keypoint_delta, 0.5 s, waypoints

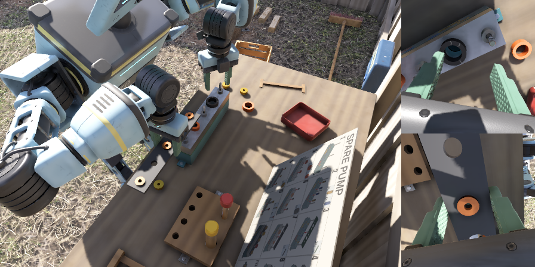R -93 621 470, 0 100 0, -88 0 47, 50. L 48 628 727, 1 100 1, 93 -1 37, 58. Base. Camera 784, -1 77 64, 100 1 0

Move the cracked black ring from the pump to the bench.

R500497500491501506509501496 L485549483503501487495500510 B499500500
